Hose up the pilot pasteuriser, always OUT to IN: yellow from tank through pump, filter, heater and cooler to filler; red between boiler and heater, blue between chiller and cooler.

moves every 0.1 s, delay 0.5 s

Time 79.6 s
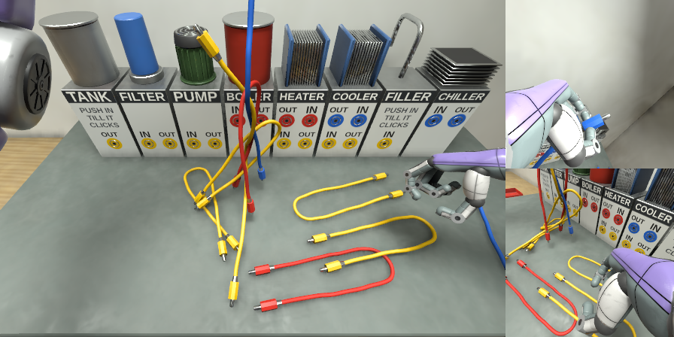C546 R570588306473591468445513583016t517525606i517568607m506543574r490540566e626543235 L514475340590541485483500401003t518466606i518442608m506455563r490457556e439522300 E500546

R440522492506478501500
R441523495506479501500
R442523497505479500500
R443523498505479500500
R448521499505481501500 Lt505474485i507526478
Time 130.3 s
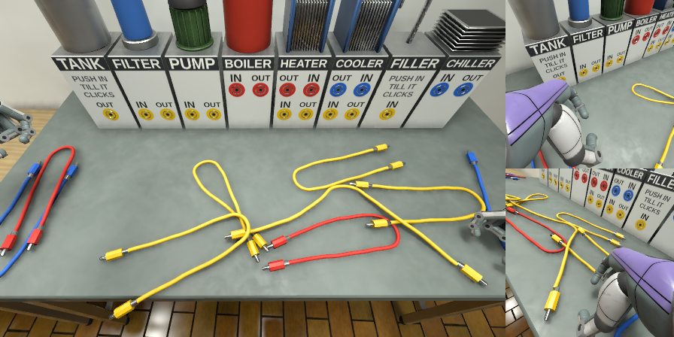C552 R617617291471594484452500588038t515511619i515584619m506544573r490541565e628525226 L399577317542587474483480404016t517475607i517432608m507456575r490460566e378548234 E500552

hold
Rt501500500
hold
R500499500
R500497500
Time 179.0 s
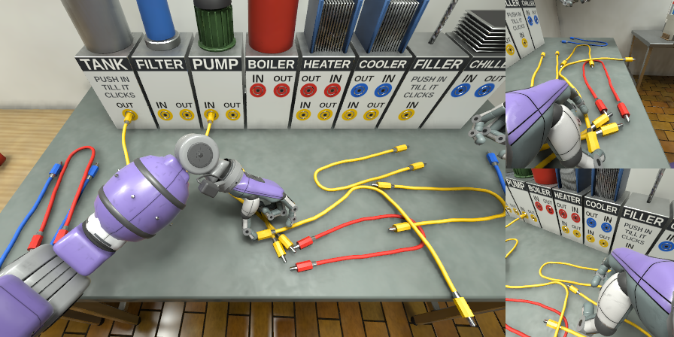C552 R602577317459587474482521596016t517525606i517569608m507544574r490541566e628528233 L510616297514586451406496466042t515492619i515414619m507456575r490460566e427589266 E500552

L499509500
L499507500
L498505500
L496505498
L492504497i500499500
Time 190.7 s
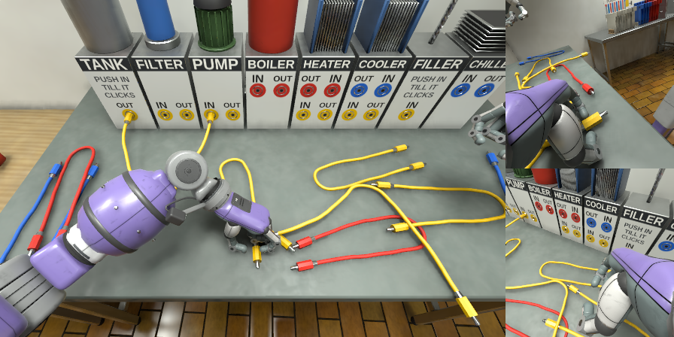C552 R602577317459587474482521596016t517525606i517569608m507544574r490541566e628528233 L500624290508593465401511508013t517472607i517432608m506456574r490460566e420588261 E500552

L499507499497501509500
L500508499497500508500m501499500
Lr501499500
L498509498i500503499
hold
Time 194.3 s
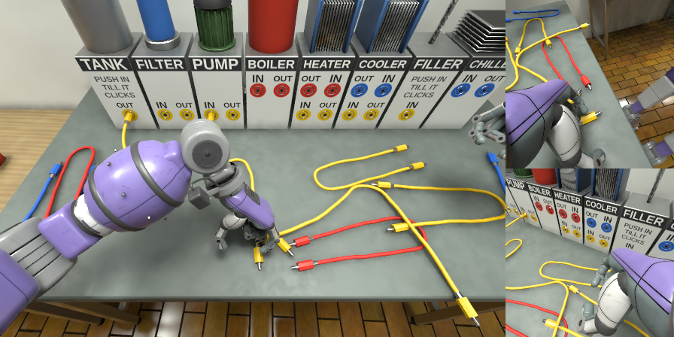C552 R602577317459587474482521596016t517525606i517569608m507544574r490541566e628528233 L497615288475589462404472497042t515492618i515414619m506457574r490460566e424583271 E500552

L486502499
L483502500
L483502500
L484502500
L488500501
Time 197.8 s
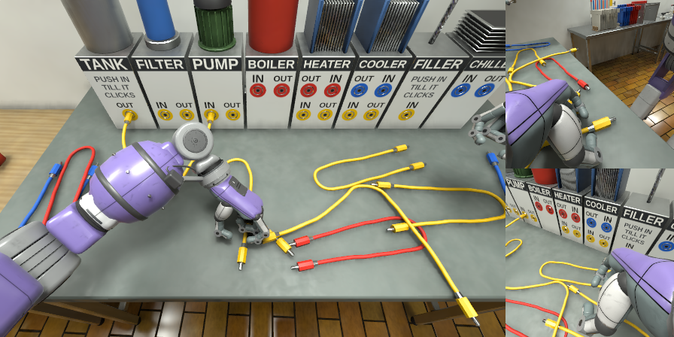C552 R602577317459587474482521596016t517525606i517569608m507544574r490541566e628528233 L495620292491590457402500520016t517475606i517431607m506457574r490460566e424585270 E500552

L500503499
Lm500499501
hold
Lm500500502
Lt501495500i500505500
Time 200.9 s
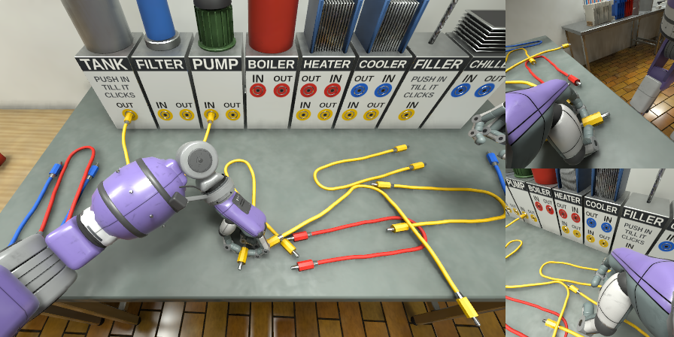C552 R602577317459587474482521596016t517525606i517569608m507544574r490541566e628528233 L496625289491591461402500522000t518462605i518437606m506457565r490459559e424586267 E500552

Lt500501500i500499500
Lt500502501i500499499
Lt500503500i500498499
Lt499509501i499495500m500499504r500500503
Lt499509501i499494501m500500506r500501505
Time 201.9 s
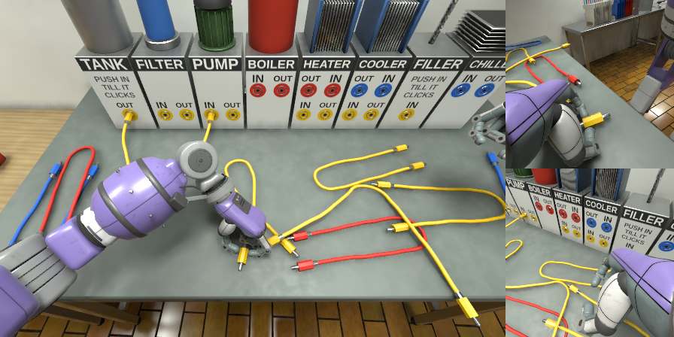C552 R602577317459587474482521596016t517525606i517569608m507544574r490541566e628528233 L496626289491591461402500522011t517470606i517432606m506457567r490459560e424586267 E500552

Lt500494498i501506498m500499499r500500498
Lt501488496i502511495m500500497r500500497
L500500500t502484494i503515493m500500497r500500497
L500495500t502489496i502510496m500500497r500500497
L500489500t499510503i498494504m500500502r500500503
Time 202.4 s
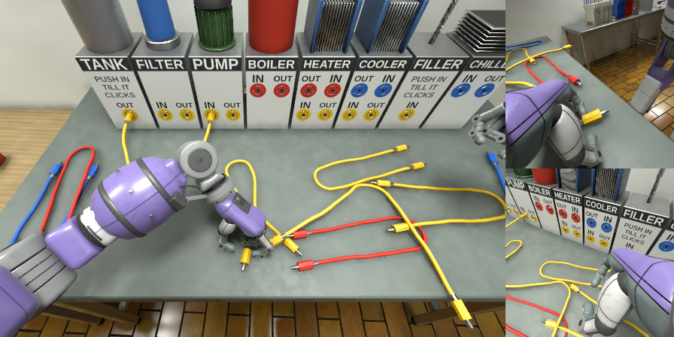C552 R602577317459587474482521596016t517525606i517569608m507544574r490541566e628528233 L496625289491592461402500522018t517475606i517427608m506457575r490460567e424586267 E500552

L501484508496500501500t499513504i498493505
L504480523488500502500t498514504i498492504r500500503
L505482526487500503500t500504501i500498500
L503491514t500499500i500501499
L500498503t500497499
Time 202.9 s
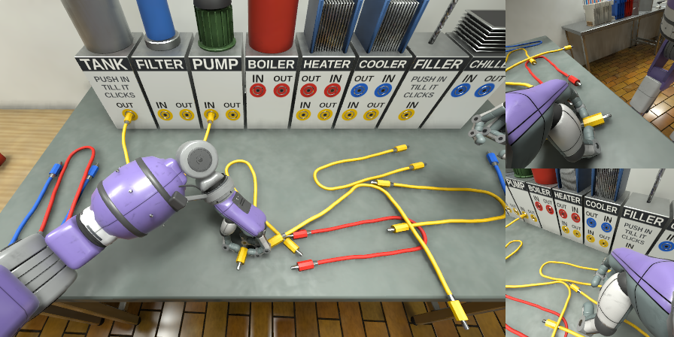C552 R602577317459587474482521596016t517525606i517569608m507544574r490541566e628528233 L496624289491591461402500522003t518465603i518436605m507456571r490460563e423586268 E500552

L499500499500500500500
Li500501500
L502504496502498500500
L505509488506495499500
L508511482510492498500
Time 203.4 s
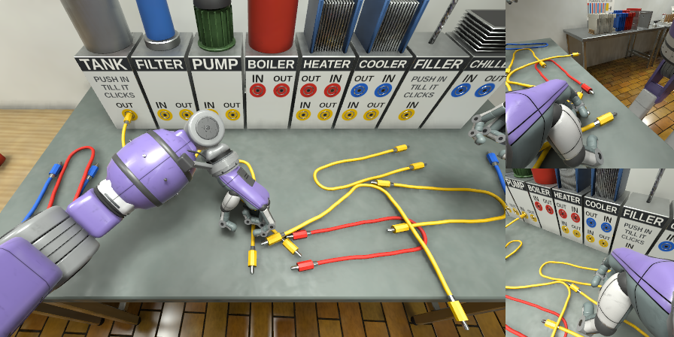C552 R602577317459587474482521596016t517525606i517569608m507544574r490541566e627528233 L497616297488585448402500522018t517476607i517430608m507457574r490460566e430582276 E500552

L509512480511491498500
L507512484508493498500
L503512490
L501510496
L500509498m500500501
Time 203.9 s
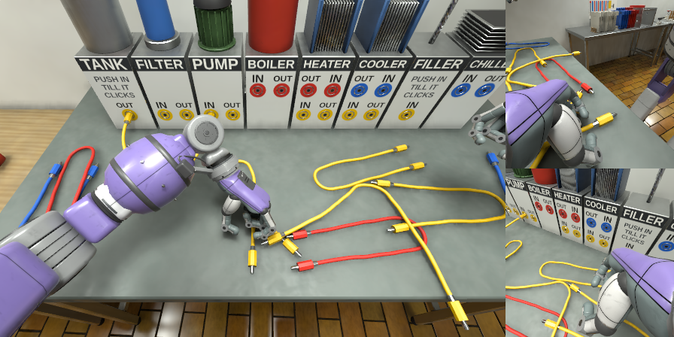C552 R602577317459587474482521596016t517525606i517569608m507544574r490541566e628528233 L498619293491588453402499517016t517475606i517431608m507457574r490460566e427585271 E500552

L499508499
L499508499m500499501
hold
Lm500498501
hold
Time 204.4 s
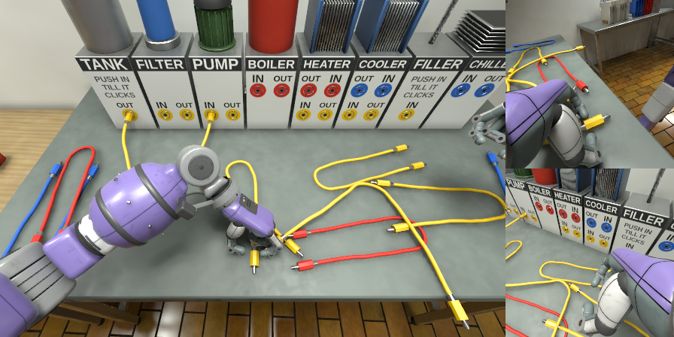C552 R602577317459587474482520596016t517525606i517569608m507544574r490541566e628528233 L501624288497592461400501509015t517475606i517432608m506457573r490460566e423588265 E500552

L499504499
L499498499m500499502
L500489499m500499502
L500476500
L500476500m500500499
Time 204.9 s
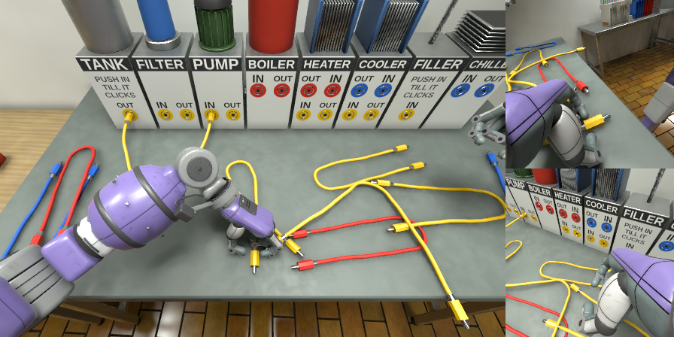C552 R602577317459587474482521596016t517525606i517569608m507544574r490541566e628528233 L501624288499593462400503509016t517475606i517431608m506457574r490460566e423588264 E500552

L500487500m500501499
hold
hold
hold
L498499499501500503500t500506500i500495499
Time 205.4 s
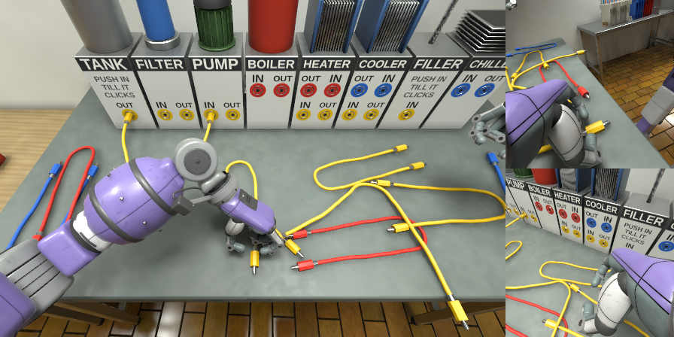C552 R602576317459587474482521596016t517525606i517569608m507544574r490541566e628528233 L501617288497592461400500509016t517475606i517431608m506456575r490460566e423586266 E500552

L496498499501500506500t499511502i499489501
L495497500501501508500t498515510i498485510
L495497500501501508500t498512511i498488511
L495497500502500507500
L495498499502500507500t498503503
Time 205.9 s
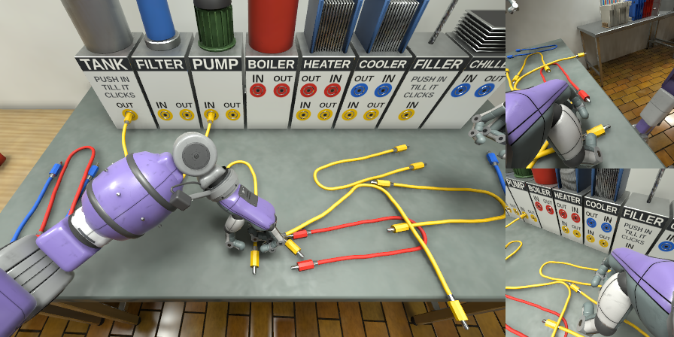C552 R602577317459587474482521596016t517525606i517569608m507544574r490541566e628528233 L501616288495592461400499509018t517476606i517430608m506457574r490460566e423586267 E500552

L496498499501501507500t499501501
L496498499501501508500t501500501
L495498499501501508500
L495498499501500507500
L497504500501500504500
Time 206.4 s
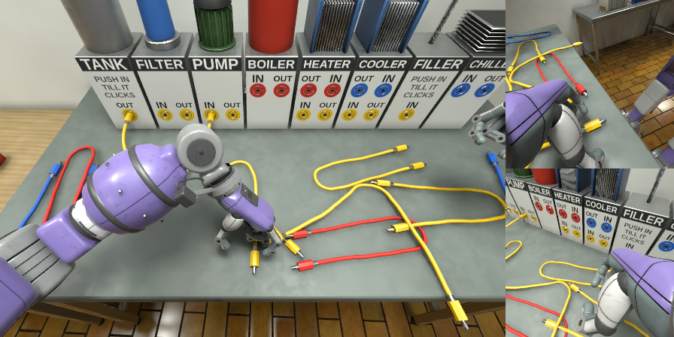C552 R602577317459587474482521596016t517525606i517569608m507544574r490541566e628528233 L497614287482591464402484510042t514492618i515414619m506457574r490460566e423583270 E500552

L499509500
L500509500
L500507500
L498505500
L495505500i500500501
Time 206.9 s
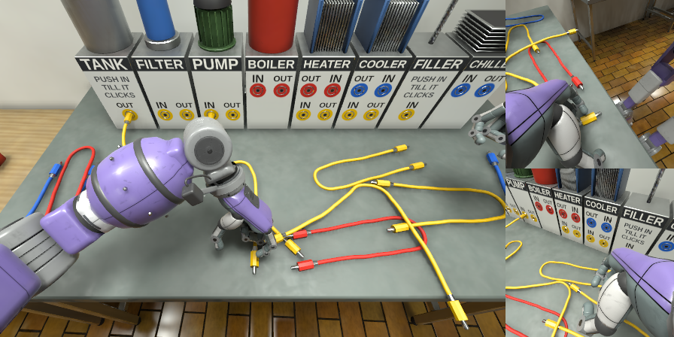C552 R602577317459587474482521596016t517525606i517569608m507544574r490541566e628528233 L495614287470589466404472510042t515492619i515414619m506457574r490460566e424582273 E500552

L491504500
L488502501
L486502502
L484502502i500501500
L484502502
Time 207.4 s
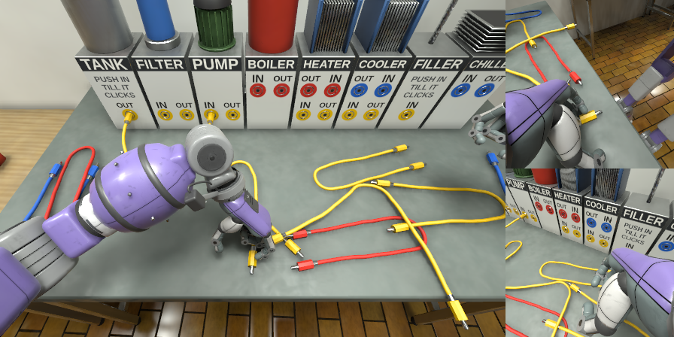C552 R602577317459587474482521596016t517525606i517569608m507544574r490541566e628528233 L494618287470589466404472511042t515492619i515414619m506457574r490460566e424582272 E500552

L485501502
L493498501
L499496500
L502496500
hold
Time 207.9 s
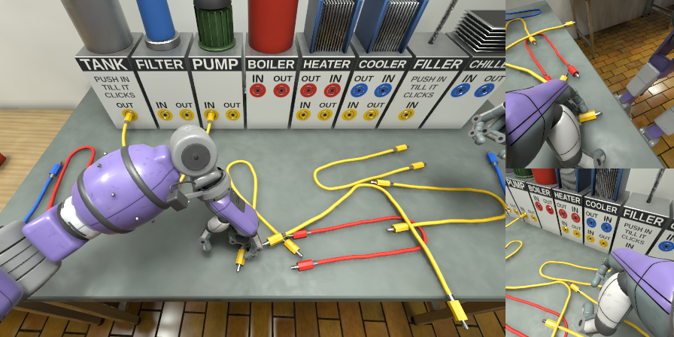C552 R602577317459587474482521596016t517525606i517569608m507544574r490541566e628528233 L487618288471589466404473511042t515492619i515413619m506457574r490460566e418581270 E500552

hold
hold
L479493505t500496493i500505492
L463486509499500499500t501490488i501511488
L477491510497502497500t501489489i501511490
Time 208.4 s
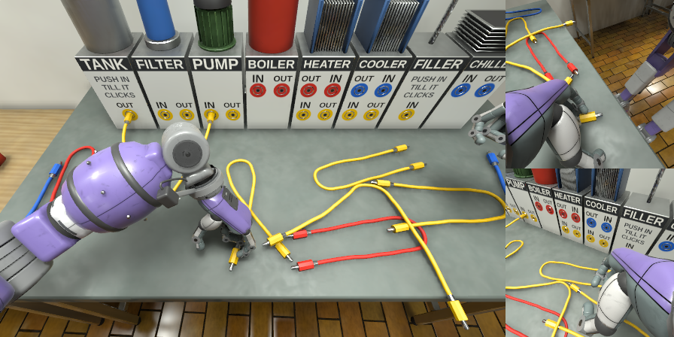C552 R602577317459587474482521596016t517525606i517569608m507544574r490541566e628528233 L486616288470589466404472511042t515492619i515414619m506457574r490460566e417580270 E500552

L505500508494504494500t501490494i501510496
L519504508492505493500t501493498i501506499
L521505507492504492500t501497500i501504500
L520506507492504492500i500502500
L520505507493504492500
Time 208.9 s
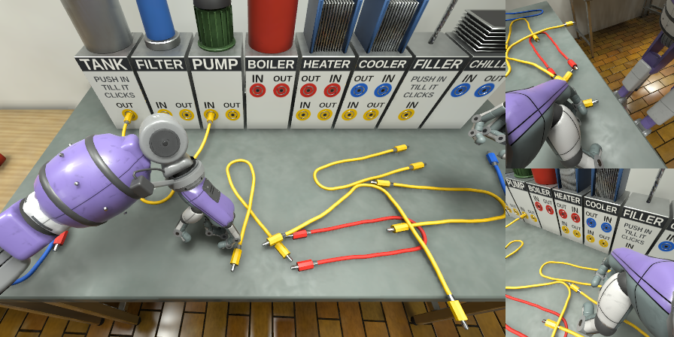C552 R602576317459587474482520596016t517525606i517569608m507544574r490541566e628528233 L477613291472589465404475512028t516483608i516424608m506457574r490460566e412577268 E500552

L520505507493505492500t500499500
L519505507493504492500t500497499i501504499m500500499r500500499
L512503504496502495500t500498500i500501500m500499500
Lt500499500i500499500m500499500
Lm500500501
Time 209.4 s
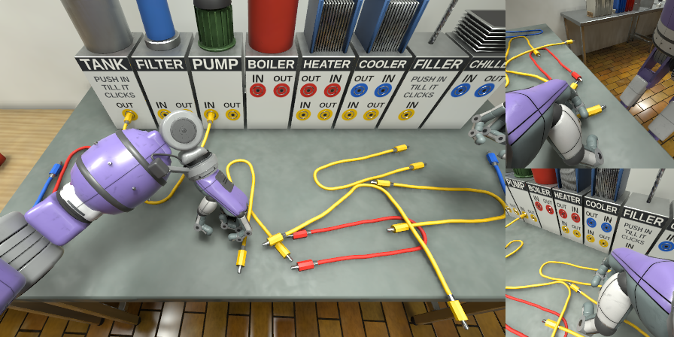C552 R602576317459587474482521596016t517525606i517569608m507544574r490541566e628528233 L487615294482587454403491522018t517477607i517431608m506457574r490460566e422580274 E500552

Li500499500r500500501
L501502498501500500500
L505511485507498499500
L509519473513496497500e479512474
L507517477510496497500
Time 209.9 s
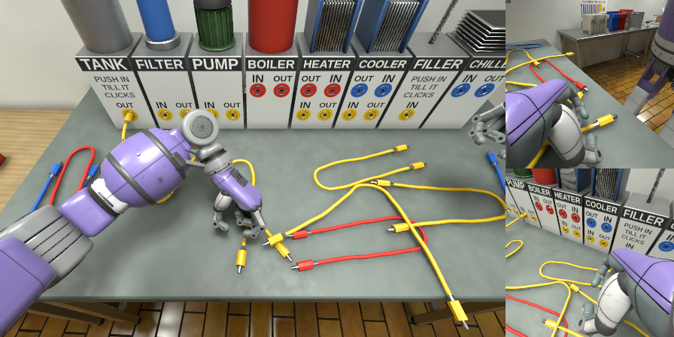C552 R602577317459587474482521596016t517525606i517569608m507544574r490541566e628528233 L493616296486585449404500527016t517475607i517431608m506456574r490460565e428581276 E500552

L503513489
L500509498501500499500
L500507499
L500504499500500500500m500500499
hold
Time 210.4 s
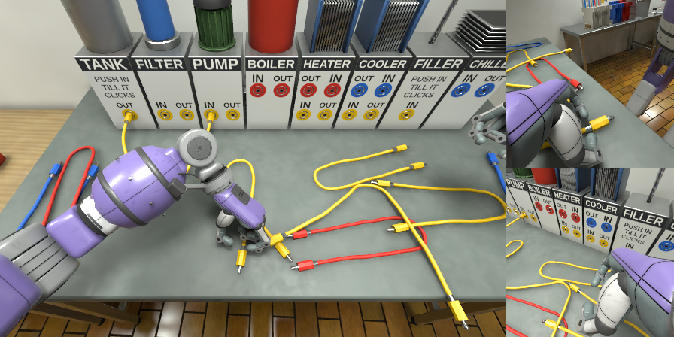C552 R602577317459587474482520596016t517525606i517569608m507544574r490541566e628528233 L495623289490591460403500523016t517475607i517431608m506456575r490460566e423585268 E500552

Lm500500501
hold
Lt500497500i500503500
Lt500495500i500505500
hold
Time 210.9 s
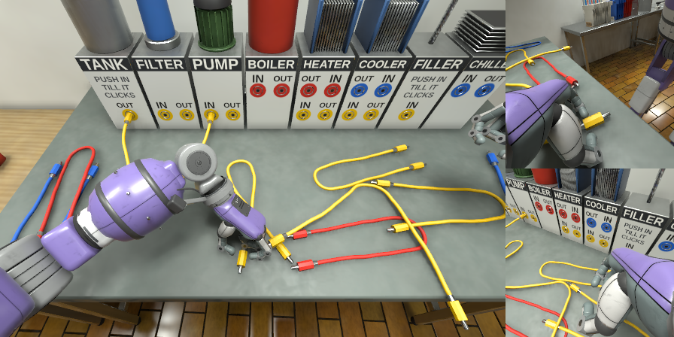C552 R602577317459587474482521596016t517525606i517569608m507544574r490541566e628528233 L495625288491592461403500522016t517475606i517431608m506456573r490460566e422586267 E500552

Lt500497500i500505500
Li501505500
Lt500499500i500500499
Lt500498500i500499500
Lt500497500
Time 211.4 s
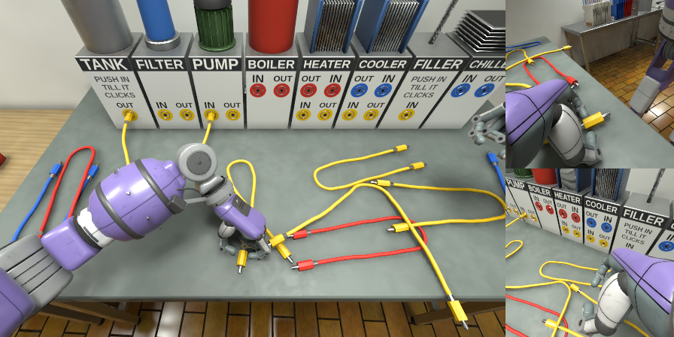C552 R602577317459587474482521596016t517525606i517569608m507544574r490541566e628528233 L496625288491592461403500522010t517471606i517435608m506457573r490460566e422586267 E500552

Lt500496500
hold
Lt500501500i500501500
Lt501492495i502510495m500500499r500500498
Lt502482489i504519488m500500497r500500497
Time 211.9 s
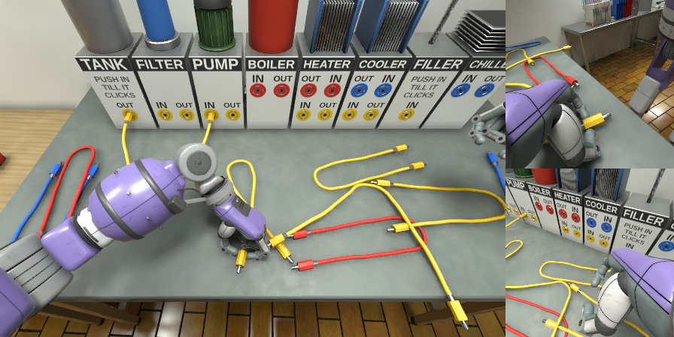C552 R602577317459587474482521596016t517525606i517569608m507544574r490541566e628528233 L496625288491592461403500522006t518468606i518436608m506457573r490460566e422586267 E500552

Lt503475483i505524483m500500497r500500497
Li505523485m500500497r500500497
Lm500500497r500500497
Lt503478486i504521487m500500497r500500497
Lt503481489i504519489m500500497r500500497
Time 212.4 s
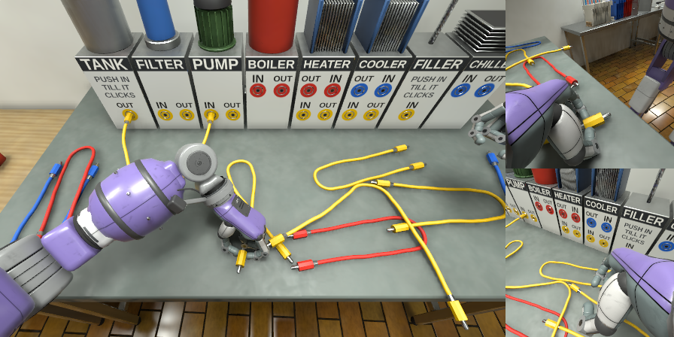C552 R602577317459587474482521596016t517525606i517569608m507544574r490541566e628528233 L495626288491591461403500522002t518465605i518439606m506456572r490460565e422586267 E500552

Lt502486492i503515492m500500497r500499497
L500499500t501490495i502512495m500500497r500499497
L500492500m500500497r500499497
L500484500m500499498r500499498
L500474500
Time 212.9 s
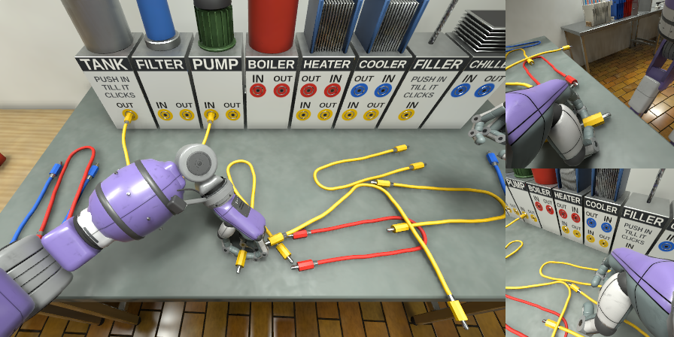C552 R602577317459587474482521596016t517525606i517569608m507544574r490541566e628528233 L495626288491591460403500522001t518464605i518439607m506456567r490460560e422586267 E500552

L500465500
L500453502499498500500i502512493r500499499
L500444503497494501500
L501438506496490501500t502487493i502513492r500499500
L501439508494486501500t502485492i502515491
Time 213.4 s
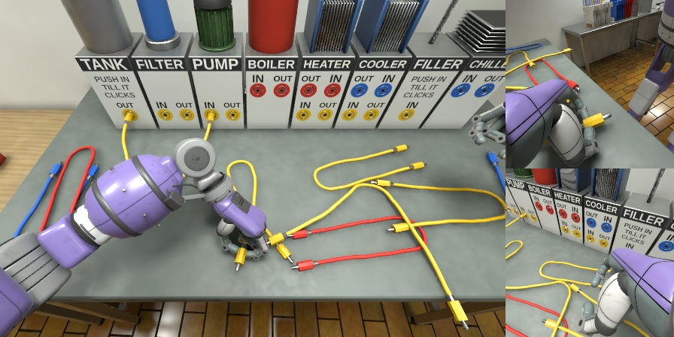C552 R602577317459587474482521596016t517525606i517569608m507544574r490541566e628528233 L495619288491591460403500522002t517465605i519439608m506456563r490458556e422584268 E500552

L501440511492482500500t503482490i503518489
L501440512491479499500t503480488i502520487
L501441513491477499500t504478486i500521485
L502442513491476499500t505476484i503523483
L502442514491476498500
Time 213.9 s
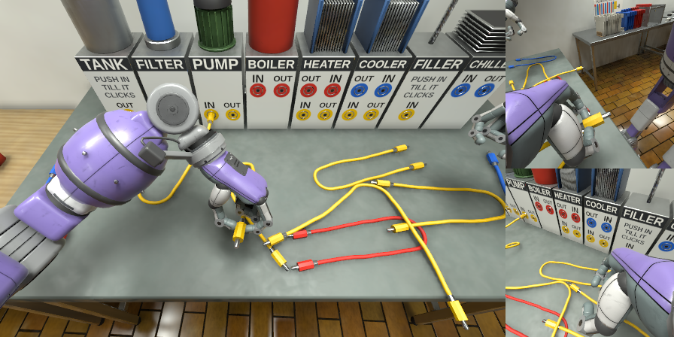C552 R602577317459587474482521596016t517525606i517569608m507544574r490541566e628528233 L496590290496589455400500508002t517464605i520439607m506455563r490457556e420576276 E500552

L502440515491476497500
L502441514492476496500
L503442514492476495500
L504443514493477495500
L504442515493476494500
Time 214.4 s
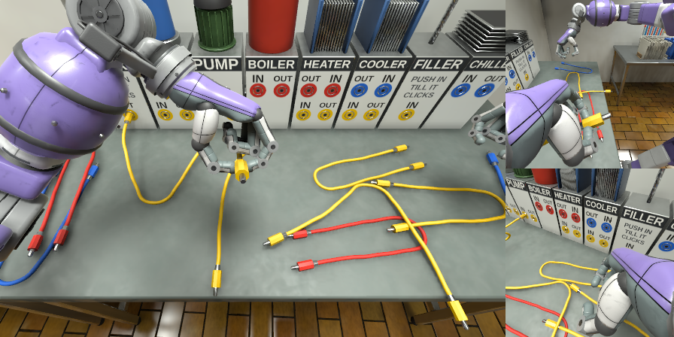C552 R602577317459587474482521596016t517525606i517569608m507544574r490541566e628528233 L498557297520581444406500467001t516464604i519439607m506455563r490457556e417565283 E500552

L504443514494476494500
L504441514495476493500
L504442514496477493500
L504443514496477493500
L504449512497479493500
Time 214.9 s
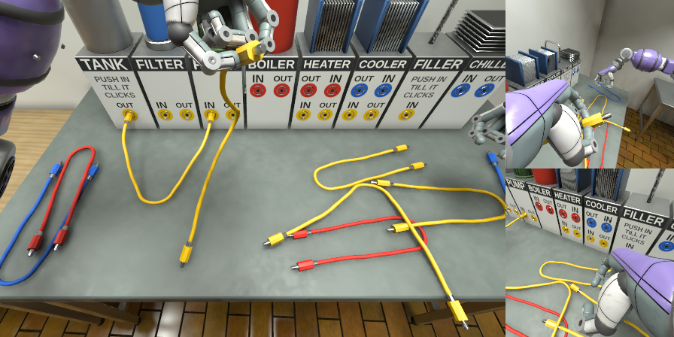C552 R602577317459587474482521596016t517525606i517569608m507544574r490541566e628528233 L500525305550570449429500429001t516463604i519439607m506455563r490457556e416549289 E500552

L504457510498482494500
L503469507498487495500
L502478505499491496500t506477485i505524483
L501488503500495498500
hold
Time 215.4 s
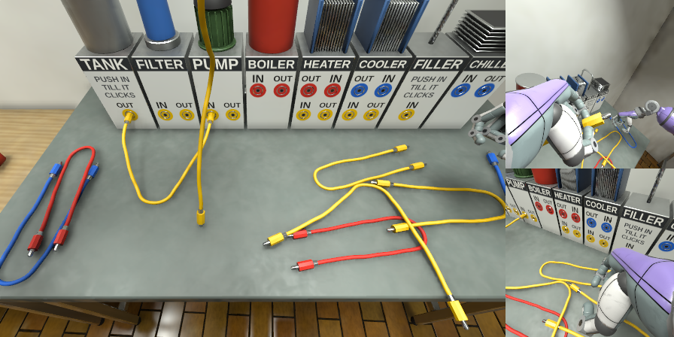C552 R602577317459587474482521596016t517525606i517569608m507544574r490541566e628528233 L503494313576559471465500406001t516463604i519439607m506455563r490457556e417529294 E500552

hold
hold
hold
hold
hold
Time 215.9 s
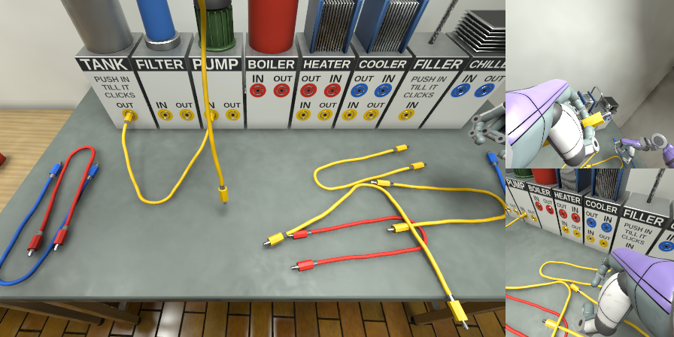C552 R602577317459587474482521596016t517525606i517569608m507544574r490541566e628528233 L505484316582554482479500402001t518464605i518440607m506455563r490457556e418521294 E500552

hold
hold
L494500504500496500500
L486500508500492500500
L477500512500488500500
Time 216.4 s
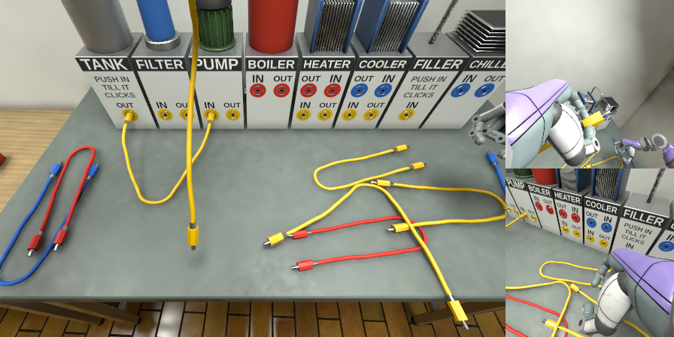C552 R602577317459587474482521596016t517525606i517569608m507544574r490541566e628528233 L505484316582554482479500402001t518464605i518440607m506455563r490457556e418522294 E500552

L470500516500483501500
L462500522500478501500
L454500527500473500500
L450502529500472500500
L452507528500472501500
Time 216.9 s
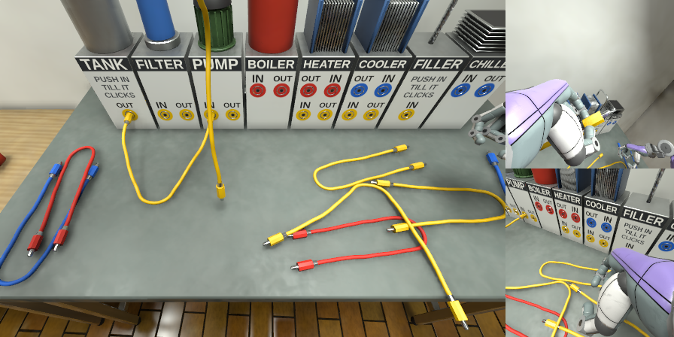C552 R602577317459587474482521596016t517525606i517569608m507544574r490541566e628528233 L499484319584554491489500401001t518464605i518440607m506455563r490457556e414522292 E500552

L459520525499476502500
L468534520499480503500
L483548511498486504500e484519486
L494558503497490505500e487521487
L500559499496490506500e493519492
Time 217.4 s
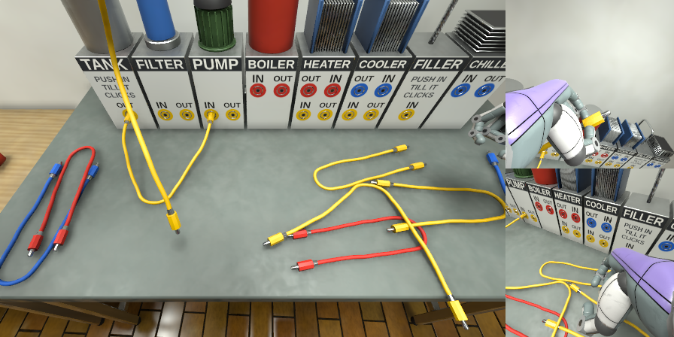C552 R602577317459587474482521596016t517525606i517569608m507544574r490541566e628528233 L475485335579554530536500407001t519464605i518440607m506455563r490457556e403521284 E500552

L501560498495488507500
L499561499493486508500
L494560501492485508500
L488559502490483509500
L484557504489481509500e508513506
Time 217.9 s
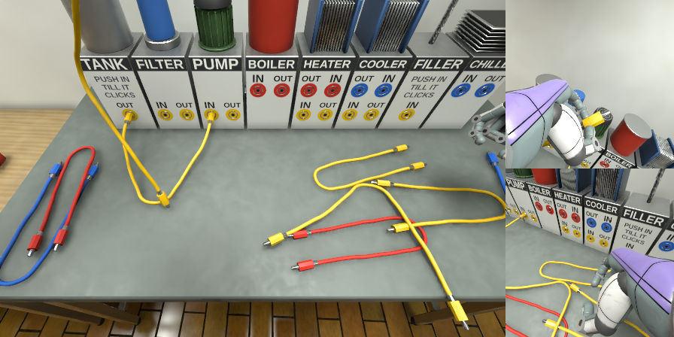C552 R602577317459587474482521596016t517525606i517569608m507544574r490541566e628528233 L465511340564561547560500420001t518464605i518440607m506455563r490457556e396531277 E500552

L480554506488480508500e507508506
L477553508488480508500e506504505
L477554511488480507500e508508506
L479555513489481505500e511515506
L482556514491484503500e512520505
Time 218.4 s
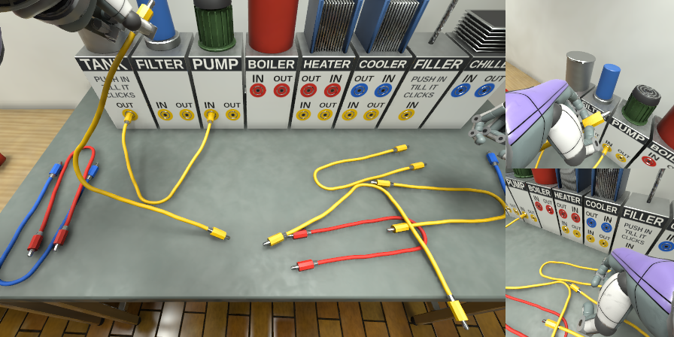C552 R602577317459587474482521596016t517525606i517569608m507544574r490541566e628528233 L460544341538576552581500441001t519464605i518440607m506455563r490457556e398540279 E500552

L484555515492485503500e513520505
L486557517493486502500e516520506
L487555519494487501500
L488555522494488501500
L490552525495490501500
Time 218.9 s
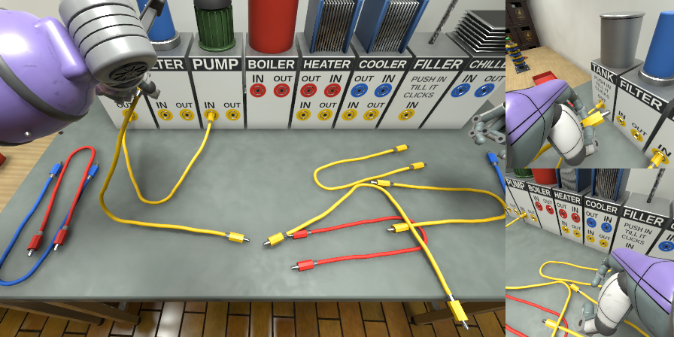C552 R602577317459587474482521596016t517525606i517569608m507544574r490541566e628528233 L447574347513589544596500472001t519464605i518440607m506455563r490457556e403546281 E500552

L492542531497494500500
L495530534498498500500e527504514
L498517531
L500509525t504477486i506524482
L501503515501502499500
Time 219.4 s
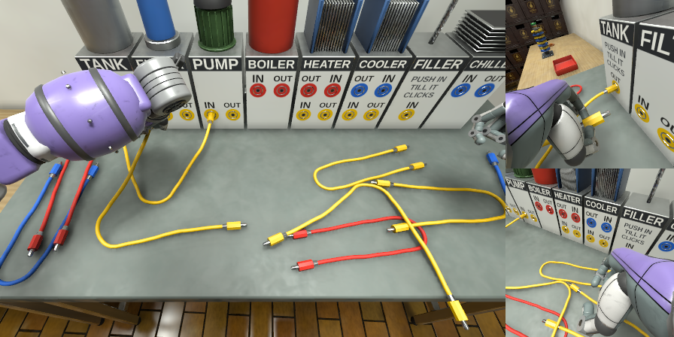C552 R602577317459587474482521596016t517525606i517569608m507544574r490541566e628528233 L440604357501594534600501496001t519464605i518440607m506455563r490457556e414557285 E500552

hold
L500499501
hold
hold
hold
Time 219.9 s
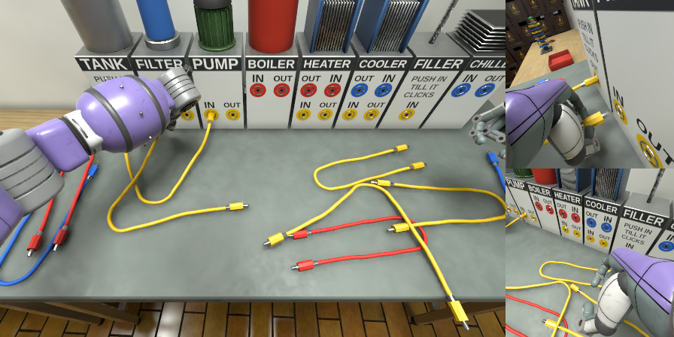C552 R602576317459587474482521596016t517525606i517569608m507544574r490541566e628528233 L438614371500595532600501497001t519464605i518440607m506455563r490457556e425558291 E500552

L500500500499500500500
L501500502495499500500
L502500505492498500500
L502499506494499500500
L501499505
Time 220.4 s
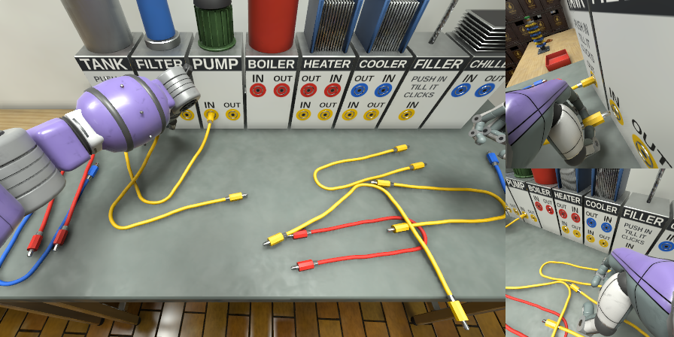C552 R602576317459587474482521596016t517525606i517569608m507544574r490541566e628528233 L438614371501595533600500496001t519464605i518440607m506455563r490457556e425558291 E500552

L500500505501501500500
L500500505503502500500
L500500503
hold
hold
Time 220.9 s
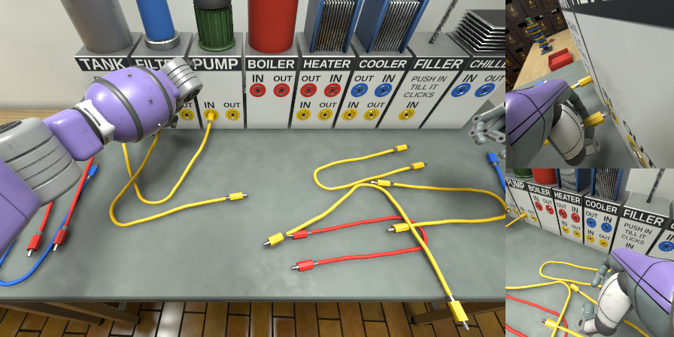C552 R602576317459587474482521596016t517525606i517569608m507544574r490541566e628528233 L438614373501597524600500498001t519464605i518440607m506455563r490457556e431557293 E500552

L502499504502502500500
L503499507505503500500
L504499508505503500500
L505498509503502500500t503477487
L507498510
